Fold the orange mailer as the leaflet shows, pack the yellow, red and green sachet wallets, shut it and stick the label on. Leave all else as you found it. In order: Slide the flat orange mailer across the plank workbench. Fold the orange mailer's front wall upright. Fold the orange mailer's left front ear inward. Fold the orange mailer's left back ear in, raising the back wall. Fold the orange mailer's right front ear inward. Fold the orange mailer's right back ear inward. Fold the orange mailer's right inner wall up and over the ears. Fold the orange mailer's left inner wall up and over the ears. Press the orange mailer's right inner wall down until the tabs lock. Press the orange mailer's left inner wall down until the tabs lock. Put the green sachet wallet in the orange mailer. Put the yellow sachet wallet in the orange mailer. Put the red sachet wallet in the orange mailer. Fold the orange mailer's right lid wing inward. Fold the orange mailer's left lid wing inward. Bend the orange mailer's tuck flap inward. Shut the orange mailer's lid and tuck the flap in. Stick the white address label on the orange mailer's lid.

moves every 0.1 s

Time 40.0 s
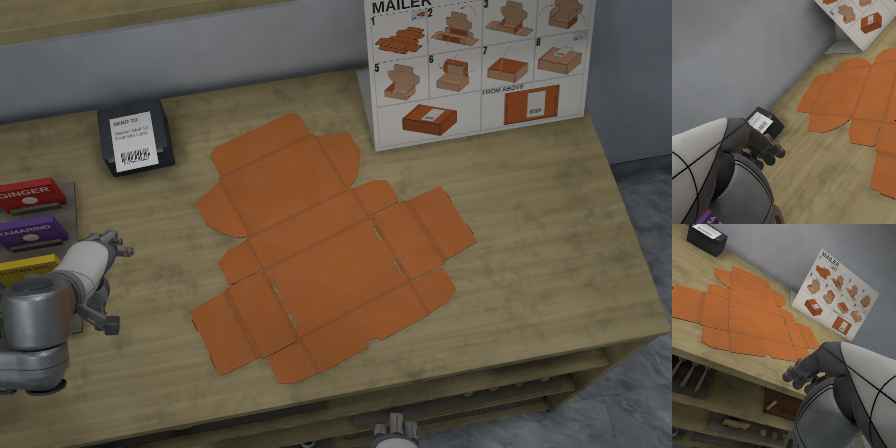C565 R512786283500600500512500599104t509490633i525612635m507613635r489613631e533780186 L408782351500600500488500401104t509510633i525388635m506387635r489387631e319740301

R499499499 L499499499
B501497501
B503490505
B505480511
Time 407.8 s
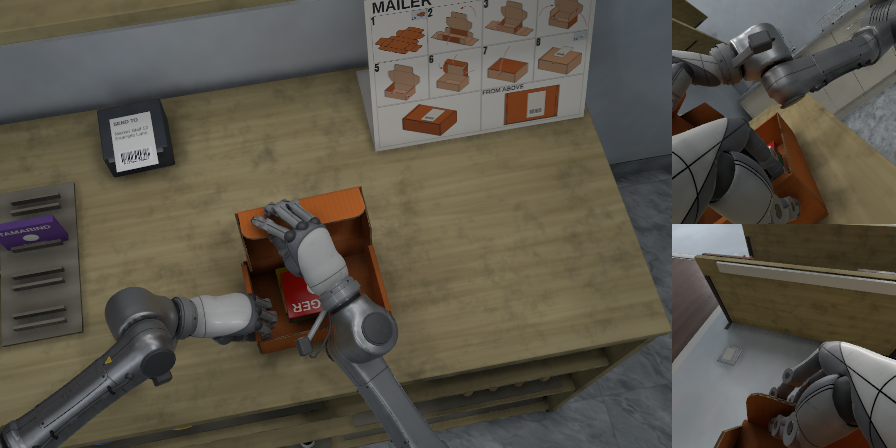C565 R468771374436535568491408538000t518544633i530557635m507558635r489558632e547808265 L462813341530595507407531478004t517461633i523442636m506441635r488439631e368773268

R500504500499500500500t492527487i492489495 Lt497470487i499518492
Rt492526488i494486494r500493497 Lt497470486i495513494
Rt492525488i495482492 Lt497470487i495512495r501505498
Rt492525488 Lt497471487i496514494
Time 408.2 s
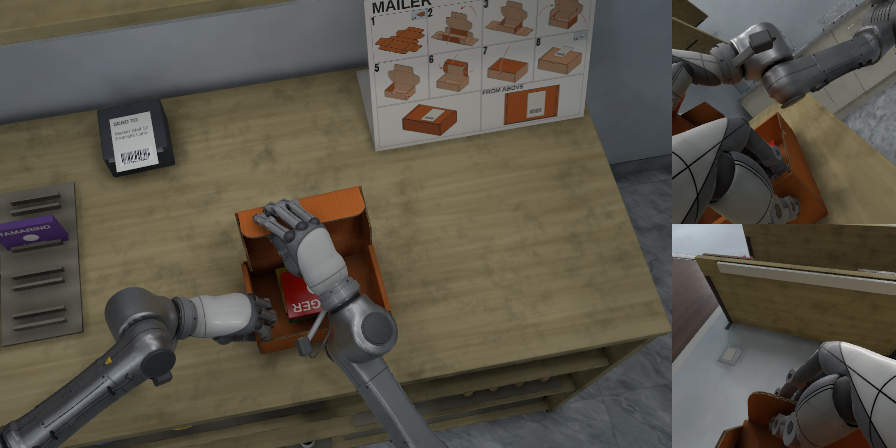C565 R468771374436535568491408538000t518545633i526559635m506559635r488559632e547808265 L462813341530595507408530477004t517461633i526441636m506441635r488439632e368773267

Rt492525488i495483492 Lt497471487i496516493
R500499499495500499500t492525488i494485493 Lt497471487
R500494496490500498500t492525488 Lt497471487
R503492494486500497500t493526488 Lt496471487i497517492
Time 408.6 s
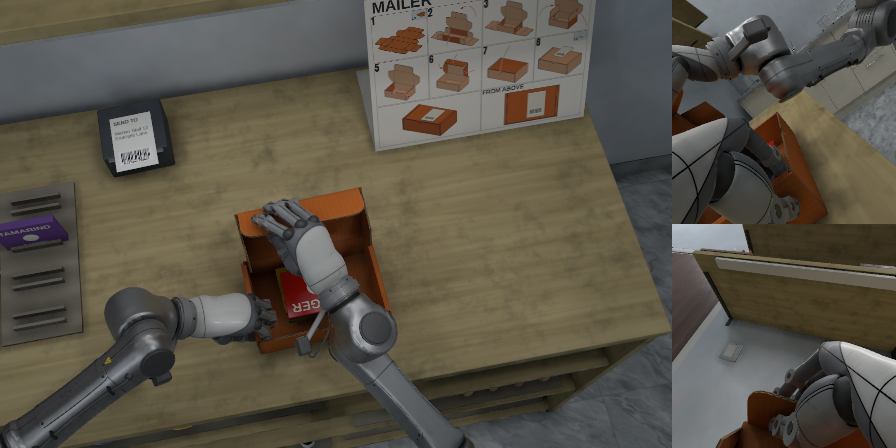C565 R468769373436540566490411544000t518545633i528558635m506558635r488558631e560804274 L462813341530595507407531478004t517461633i525441636m506441635r489439632e368773267

R503493492484500497500t493526488i494483492 Lt496471487
R502492492483501496500t493526488 Lt496471487i496516493
R502490492483501495500t493526488 Lt496471487i495515494
R502492493486500496500t493526488 Lt496471488
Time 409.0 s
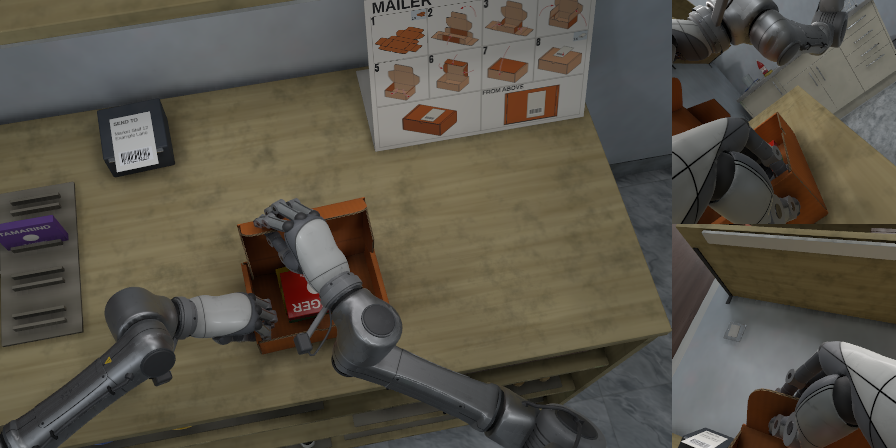C565 R469767370439555556487422562000t518545633i527558635m506557635r488557631e578788293 L462813341530595507407530477004t517461633i525441636m506441635r489439632e368773267

R501495495t493526488i495482492 Lt496471487i497518492
R501497497498500499500t493526488 Lt496471487
Rt493526488i494483492 Lt496471487i496516493
Rt493528488i492486494m500492496 Lt496471487i494514494
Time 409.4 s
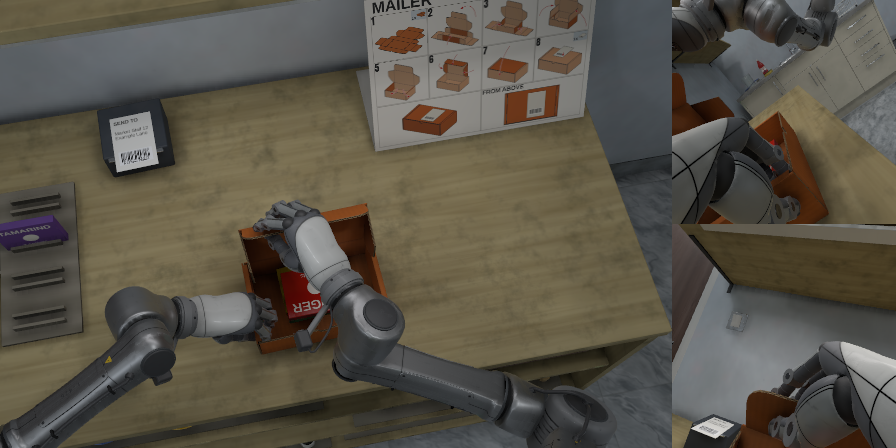C565 R470766369440562550484429569000t517543634i530556635m506556635r488556631e580784296 L462813341530595507407530477003t517461633i528442636m506441635r489439632e368773267

Rt498525490i492487494m500494497r500496498 Lt496471487
Rt497512496i497495498m500497498r500498499 Lt496471487i495516493
Rt500499500i503499500m499500500r500499500 Lt496472488i496517493
Rt500499500r500501500 Lt496472488
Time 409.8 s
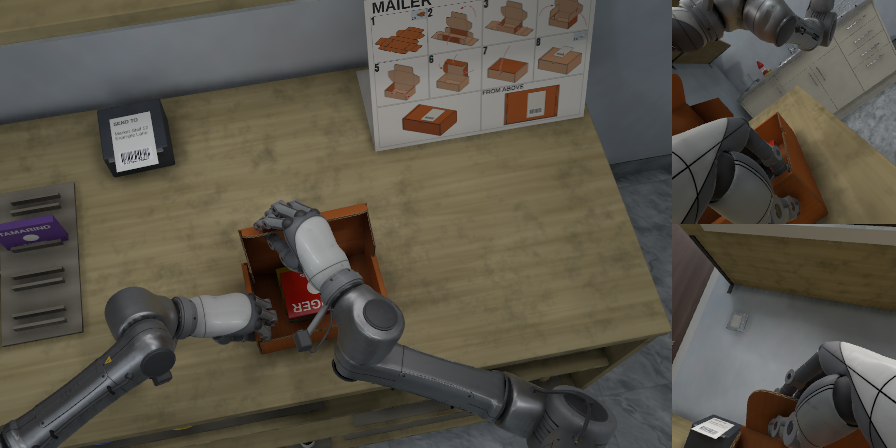C565 R469766369440562550484429569000t517542634i528558636m507557635r488556631e580784296 L462813341530595507407530478004t517461633i527441636m506441635r489439632e368773267

Rt500499499i501500499m499500499 Lt496472488
Rt500500499i501500499m500501499r500501500 Lt496471488
Rt500499499i500502499m500503499r500503500 Lt496471488
Rt499495500i500507499m500507500r500508500 Lt496471488
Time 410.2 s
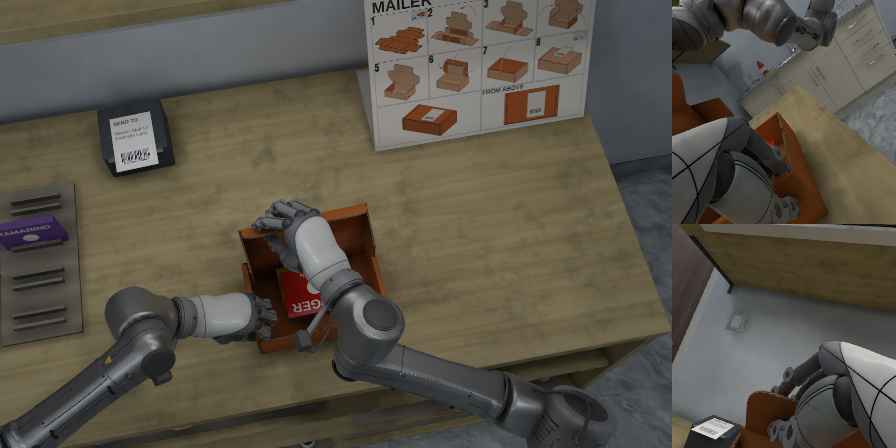C565 R469766369440562551484429569002t517540633i531559635m506558634r488558631e580784296 L462813341530595507407530477004t517461633i527441636m506441636r489439632e368773267

Rt498490501i498511500m500510501r500509500 Lt496471487
Rt498489501i496512501m500511501r500509500 Lt496471487
Rt499494500i497507501r500508500 Lt496471487i495517492
Ri497503500 Lt496472487
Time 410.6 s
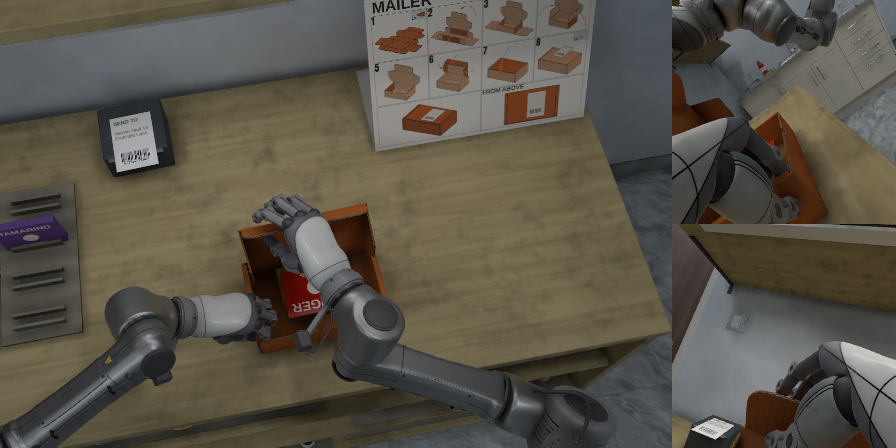C565 R469766369440562551484429569025t515529634i527571635m506571635r488569631e580784296 L462813341530595507407530477004t517461633i527441636m506441636r489439632e368773267

Ri498500500 Lt496472487
Lt496472487
Lt496472488
R503496499499501498500e504493506 Lt496472488
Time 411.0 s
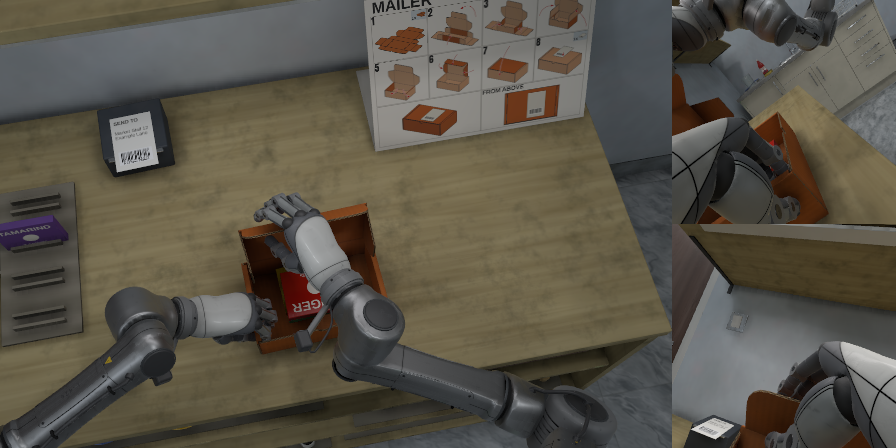C565 R470766369440563551484429569026t515530634i525572635m506572635r488572631e580784296 L462813341530595507407530477004t517461633i527442636m506441635r489439632e368773267

R508494497498503496500e507487510 Lt496472488
R511492496497505495500e508485512 Lt496472488
R511492496496505494500e506486512 Lt496472488i494517492
R511492496496504494500e505486512 Lt496472488
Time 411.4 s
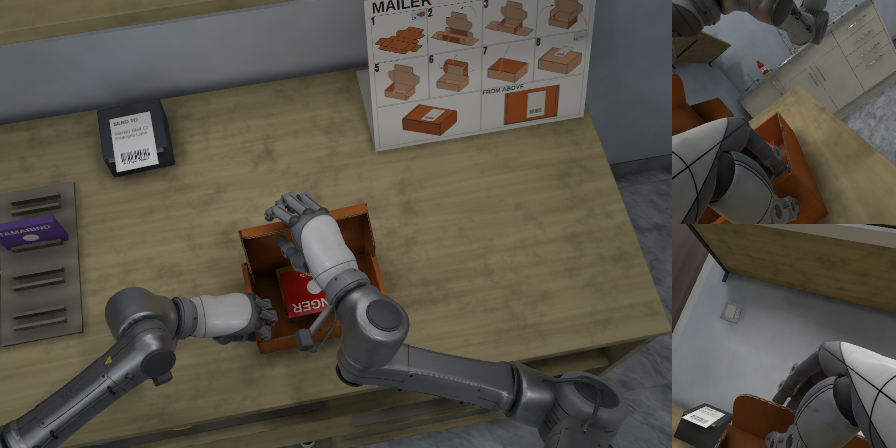C565 R474763368448569551484434573026t515530634i525571635m506572635r488572631e583779300 L462813341530595507407530477004t517461633i525441636m506441635r489439632e368773267

R511493495496504494500e504487511 Lt496472488i495518492
R508495497498504496500e502491508 Lt495472488i497520491
R503497498499502498500e500495504 Lt495472488
Re499499502 Lt495472488
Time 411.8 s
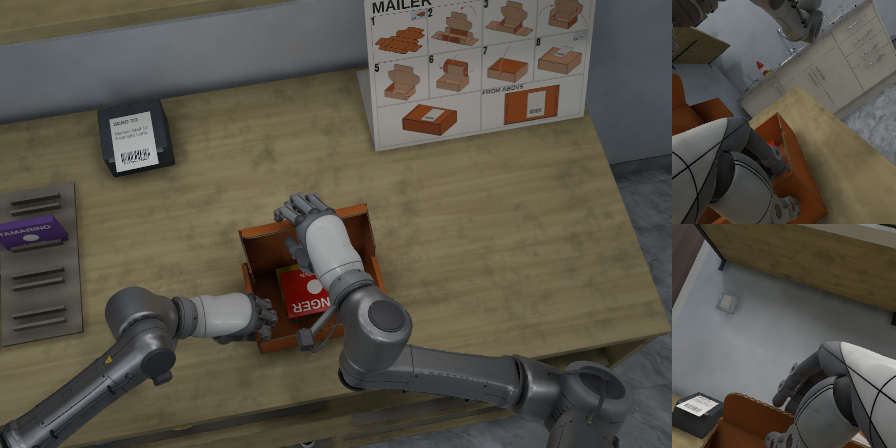C565 R477762367454573551484437576026t515530634i525571635m506572635r488572631e584775303 L462813341530595507407530478004t517461633i526441636m506441635r489439632e368773267

R500499499 Lt495472488i496519492
Lt495472488
Rt500503500i500497500m500496500r500496500 Lt495472488i494517492
Rt501504500i500496500 Lt495470487i491513494
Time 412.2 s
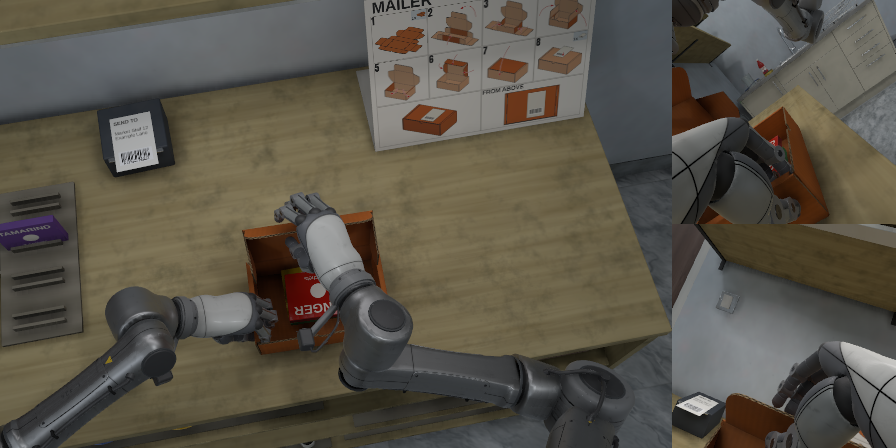C565 R477762367454573551484437576024t515530634i525571635m506571635r488571631e584775303 L462813341530595507408530477003t517462633i531444635m506441635r489438632e368773267

Ri500496500m500495500r500496500 Lt496470488
Rt500503500i500496500m500495500r500496500 Lt496471487i493516492
Ri500496500m500495500r500496500 Lt495471487i495518491
Rt500502501i500495500m500495500r500496500 Lt495472488i496520490m500513493
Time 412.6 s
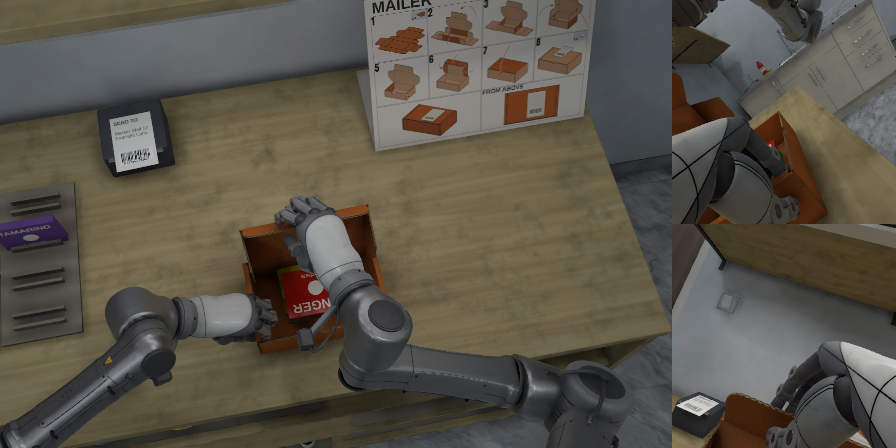C565 R477762366454573551483437576013t516535634i525565635m506563635r488565631e584775303 L462813341530595507407530478004t517461633i524441636m506441636r489439632e368773267

Rt500503500i500495500m500495500r500495500 Lt495472488
Rt501504500i500495500m500495500r500496500 Lt495472488
Rt501505500i500495500m500495500r500495500 Lt495472488m499512494
Ri500495500m501500500r500495500 Lt495472488
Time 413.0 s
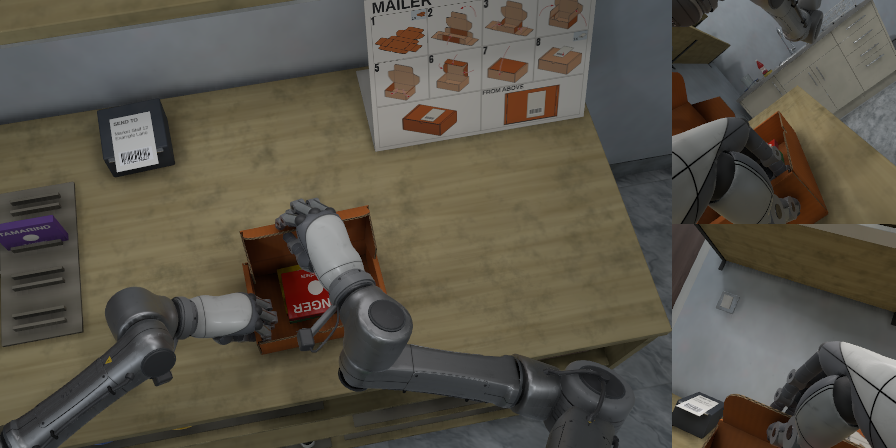C565 R477762367454573551483437576003t517539634i525559636m506558636r488559631e584775303 L462813341530595507407530478004t517461633i525442636m506441635r489439632e368773267

Rt501504500i500495500m500501500r500495500 Lt495472488
Rt501504500i500498500 Lt495472488
Rt500503499i499498499m500498499r500499500 Lt495472488
Rt502516494i497491496m500494498r501497499 Lt494472488
Rt503527488i496484493m500491496r501495498 Lt494472488
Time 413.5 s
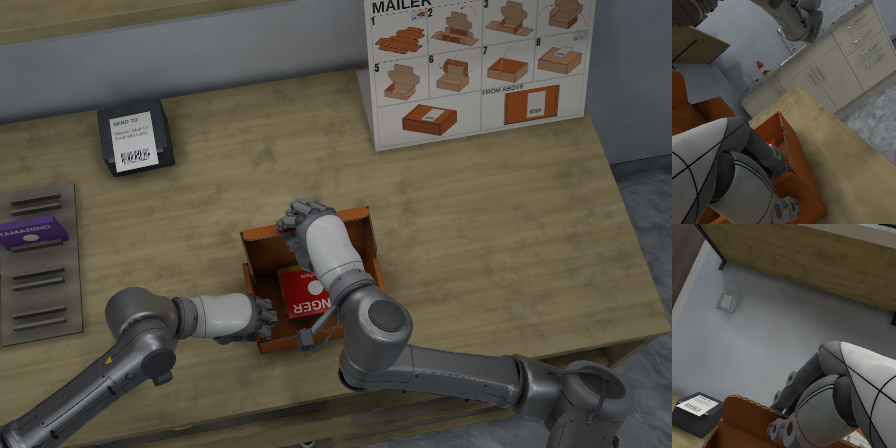C565 R477762366454573551483437576000t517541634i525556636m507557635r488557632e584775303 L462813341530595507407530478004t517461633i525442636m506441635r489439632e368773267

Rt504532484i496481491m499491496r500494497 Lt494473488m500513493
Rt503531485 Lt494473488
Rt503531485 Lt494473489m499512494
R499500501501500500500t503531485 Lt494472488m498511494
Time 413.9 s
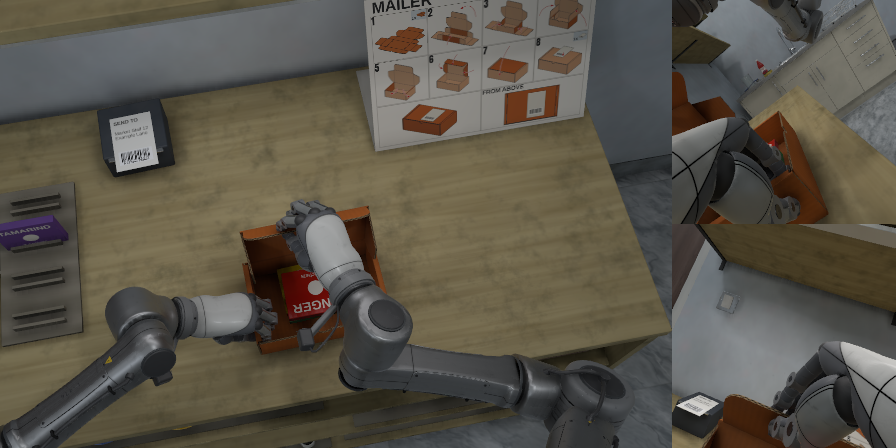C565 R477762367454573551483437576000t517542634i525556635m506556635r488556631e584775303 L462813341530595507407530478004t517461633i525442636m507441635r489439632e368773267

R498502507505500501500t503531485 Lt494472488
R496505513510500502500t503531485m500492496 Lt494472488m499512493
R496510513513499503500t503531485 Lt494473488
R497514511514499504500t503531485 Lt494473488m500513493
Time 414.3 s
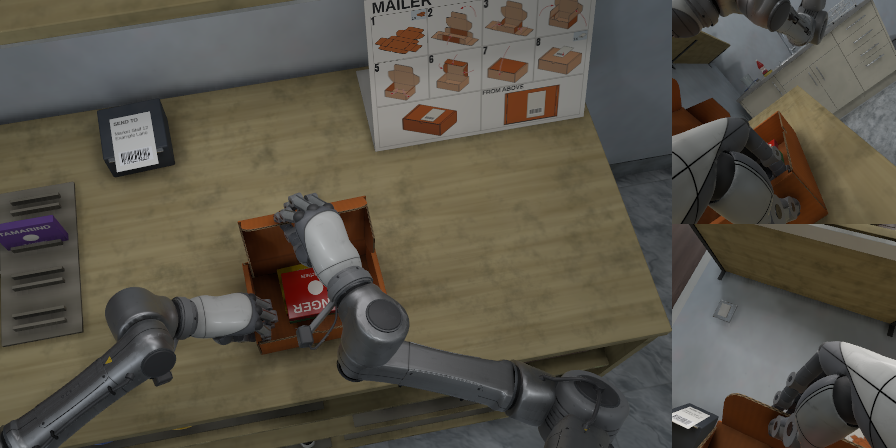C565 R476763371452565559484428567000t517543634i525556635m506556635r488556631e583780300 L462813341530595507407530478004t517461633i525442636m505441635r489439632e368773267

R498518508515500504500t503531485 Lt494473488
R497521507514500503500t503531485 Lt494473489
R498523505512500503500t503531485e483528470 Lt494473488m499512494
R498523504509500502500t503531485e482525471 Lt493473488
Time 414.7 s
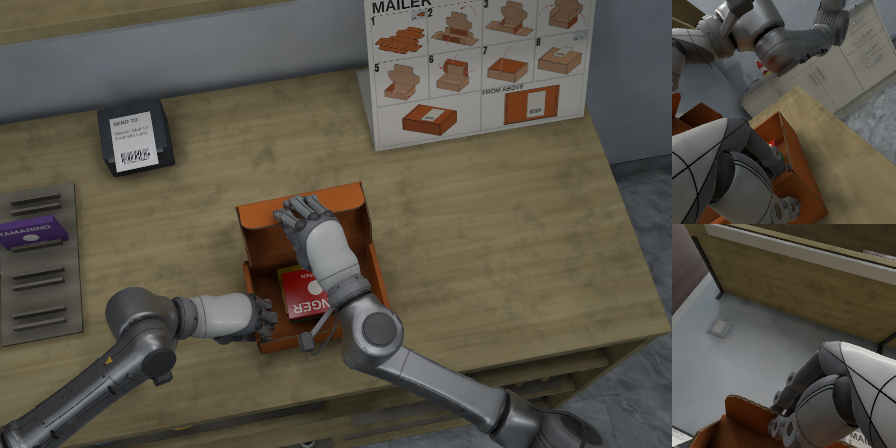C565 R475768374449551569487416553000t517543634i525556635m506556635r488557631e578791288 L462813341529595507407530478004t517461633i525442636m508441635r489439632e368773267

R498524502506500502500t503531485e482522473 Lt493473488m498511494
R498522501503500501500t503531485i496483492e484517478 Lt493473489
R499517501t503532484m499490495r501493497e491510488 Lt493473489
R499512500t504533484i496482491r501494497e497504495 Lt493473489m499512494
